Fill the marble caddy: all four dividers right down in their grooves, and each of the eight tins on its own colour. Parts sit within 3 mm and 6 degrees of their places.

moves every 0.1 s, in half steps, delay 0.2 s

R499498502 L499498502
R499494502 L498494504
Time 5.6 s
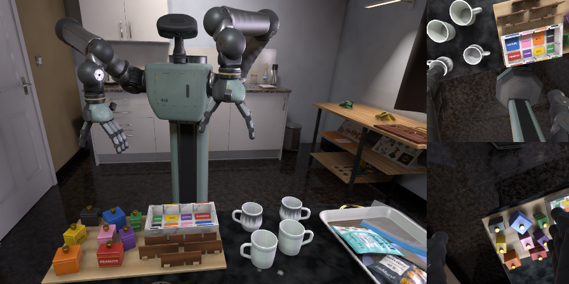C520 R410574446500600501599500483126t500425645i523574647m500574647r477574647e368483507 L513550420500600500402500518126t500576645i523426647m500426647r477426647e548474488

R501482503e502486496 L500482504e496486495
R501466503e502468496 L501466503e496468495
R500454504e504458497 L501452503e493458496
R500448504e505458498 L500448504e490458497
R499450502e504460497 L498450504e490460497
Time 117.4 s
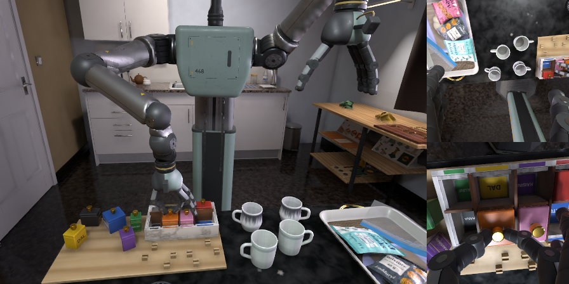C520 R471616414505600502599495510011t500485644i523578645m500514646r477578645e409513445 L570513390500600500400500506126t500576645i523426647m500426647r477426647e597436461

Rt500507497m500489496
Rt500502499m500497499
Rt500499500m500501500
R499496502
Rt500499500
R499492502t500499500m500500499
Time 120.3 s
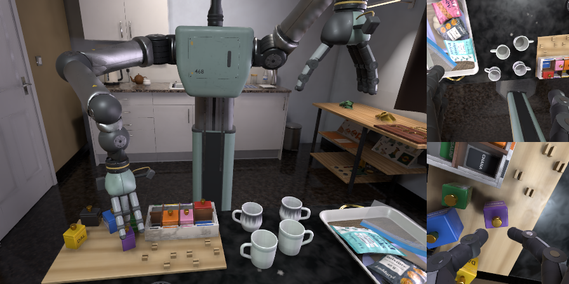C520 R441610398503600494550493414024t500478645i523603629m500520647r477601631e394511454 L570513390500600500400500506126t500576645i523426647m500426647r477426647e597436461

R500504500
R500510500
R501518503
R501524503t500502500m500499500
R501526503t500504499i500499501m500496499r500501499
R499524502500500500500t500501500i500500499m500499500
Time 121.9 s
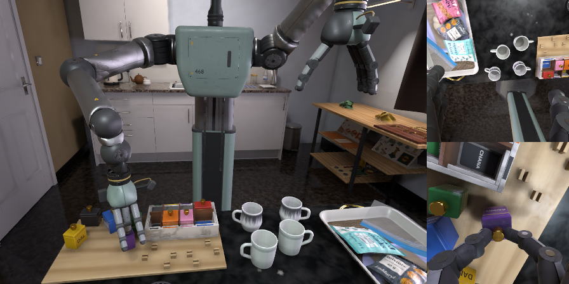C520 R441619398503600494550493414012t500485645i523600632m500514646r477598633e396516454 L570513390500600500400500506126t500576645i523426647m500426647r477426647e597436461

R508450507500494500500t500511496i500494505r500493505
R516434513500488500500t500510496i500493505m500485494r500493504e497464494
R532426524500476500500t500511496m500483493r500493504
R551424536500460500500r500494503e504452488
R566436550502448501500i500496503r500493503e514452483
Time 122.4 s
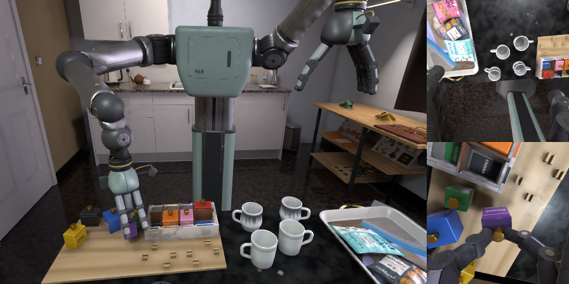C520 R445605400504600494559493419011t500485644i523590639m500514646r477587641e393509454 L570513390500600500400500506126t500576645i523426647m500426647r477426647e597436461

R578452558502438501500i500495503r500494503e526448478
R584474563500434500500i500496502r500494503e534458475 Le494500494
R587490565501432498500i500499500e539476469
R583504565503432499500i500499500
R579508556501436498500i500497502
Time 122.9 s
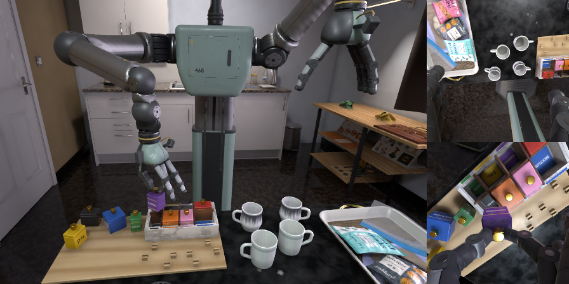C520 R466595416506600497593493464011t500485645i523585642m500514646r477579645e399497449 L570513390500600500400500506126t500576645i523426647m500426647r477426647e597437461

R567524552501446498500
R552528539500458500500i500496502
R533526527500474500500i500499500
R515518515500488500500
R503508506i500499500
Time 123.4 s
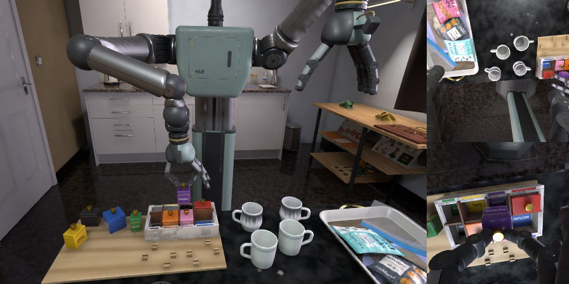C520 R482600428507600501599493509011t500485645i523581644m500514646r477578645e411501443 L570513390500600500400500506126t500576645i523426647m500426647r477426647e597436461

Ri500497501
hold
hold
hold
R500500504
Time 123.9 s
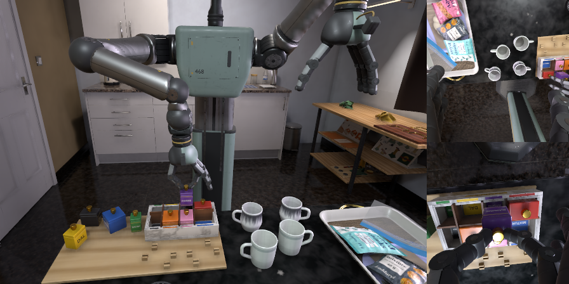C520 R483602428507600501599493511011t500485645i523579645m500514646r477578645e411502442 L570513390500600500400500506126t500576645i523426647m500426647r477426647e597436461

R500504504
R500506504501500503500
R498504504
R498504504499500502500
R498506504
R499508502
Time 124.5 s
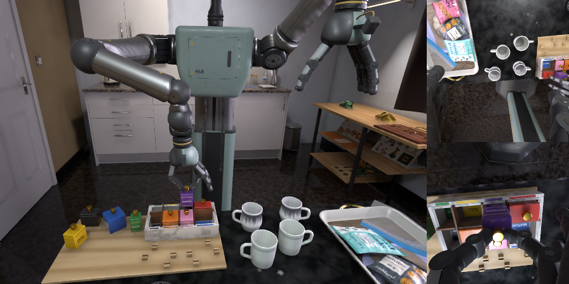C520 R483603429506600501599494511011t500485645i523579645m500514646r477578645e412502442 L570513390500600500400500506126t500576645i523426647m500426647r477426647e597436461

R500508500
R500508500
R500508500
R500508500
R499508502e505502498
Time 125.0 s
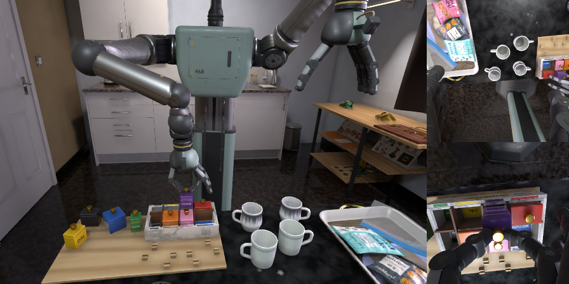C520 R483606429505600501599495511011t500485645i523579645m500514646r477578645e413504442 L570513390500600500400500506126t500576645i523426647m500426647r477426647e597436461

R498510504e505502498
R498510504
R500510504
R499508502
R499508502
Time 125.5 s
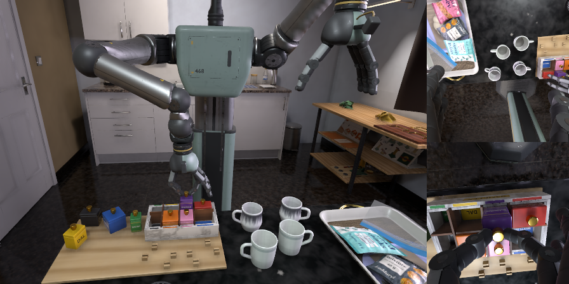C520 R483609429505600501599495511011t500485645i523579645m500514646r477578645e414505442 L570513390500600500400500506126t500576645i523426647m500426647r477426647e597436461

R499510502
R499510502
R499510502
R499508502
R501508503
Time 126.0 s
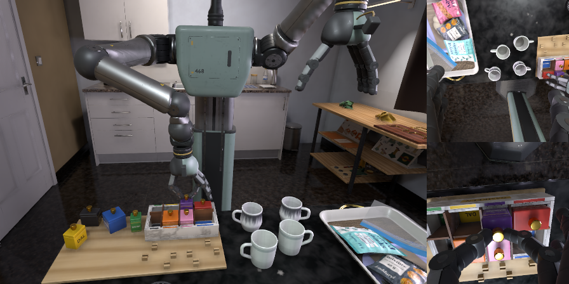C520 R483612429505600501599494511011t500485645i523579645m500514646r477578645e414507442 L570513390500600500400500506126t500576645i523426647m500426647r477426647e597436461

R501510503
R498510504
R498508504
R499508502
R499506502
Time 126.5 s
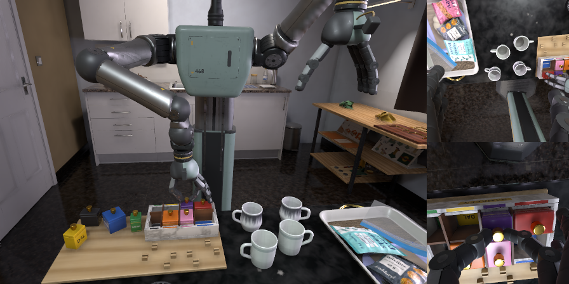C520 R483615429505600501599495511011t500485645i523579645m500514646r477578645e415509442 L570513390500600500400500506126t500576645i523426647m500426647r477426647e597436461

hold
hold
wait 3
R497498501
hold
hold
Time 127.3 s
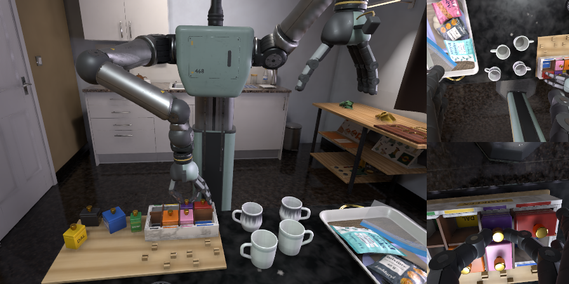C520 R483616429505600501599494511011t500485645i523579645m500514646r477578645e415510442 L570513390500600500400500506126t500576645i523426647m500426647r477426647e597436461

hold
Rt500507497m500490496
R499496502t500501500m500498500
Rt500499500m500501500
hold
Rt500499499m500500499
R498494504t500499500m500501500
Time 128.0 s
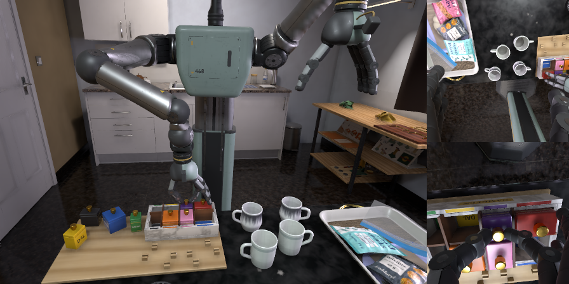C520 R483616429505600501599494511014t500484645i523579645m500516647r477578645e415510442 L570513390500600500400500506126t500576645i523426647m500426647r477426647e597436461

R498484504t500496500m500504500
R499476502500498500500t500496500
R489474499500494500500t500496500i500507497r500507497
R474476493500488500500t500497500i500515492r500514492
R451486485500480500500i500516491r500514492
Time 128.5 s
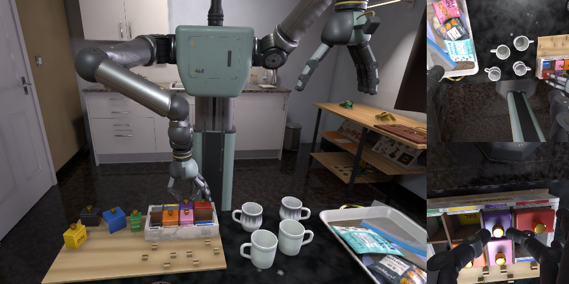C520 R482612429505600501599494512021t500480645i523579645m500519646r477578645e413507442 L570513390500600500400500506126t500576645i523426647m500426647r477426647e597436461

R432496479500470500500i500512492r500513491e459476517
R413498471500462500500i500508494r500512491
R398498465500456500500i500507494m500501500r500510492
R385498461500450500500i500507494
R379498460500444500500i500504496
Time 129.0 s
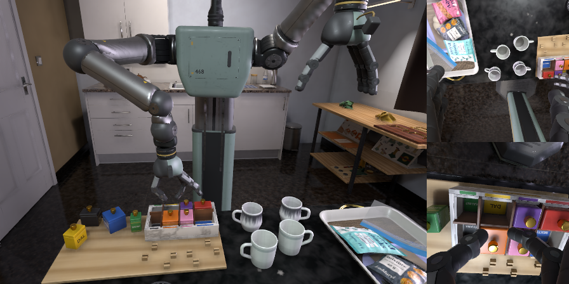C520 R465610422505600502592494538024t500478645i523597635m500520646r477597633e401501448 L570513390500600500400500506126t500576645i523426647m500426647r477426647e597436461

R375498458502442501500i500503497r500502499e464476524
R375498458502442501500e477474517
R377498459500444500500
R381498459500446500500e482500513
R392498464499450502500e491508509
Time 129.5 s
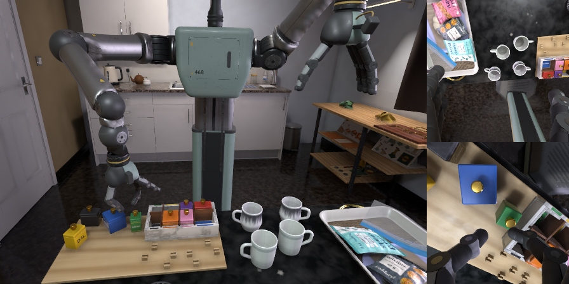C520 R431610410504600506561493579025t500478645i523602629m500521646r477603629e390495456 L570512390500600500400500506126t500576645i523426647m500426647r477426647e597436462

R405498469499454502500e495514504
R423498474500464500500e499518497
R440498481500472500500e501522498
R464498487499482502500e505516496
R484500496499490502500
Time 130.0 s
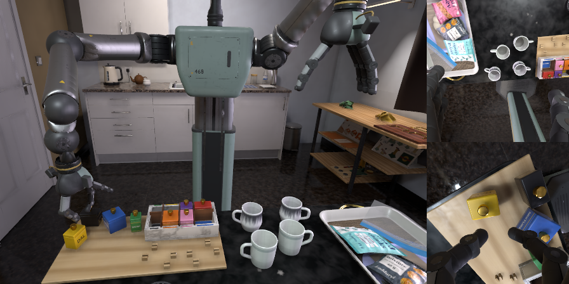C520 R405610401502600507525493597025t500478645i523602629m500521646r477603629e387498458 L570513390500600500400500506126t500576645i523426647m500426647r477426647e597436461

R496500500
hold
hold
hold
R501498503
R503498504
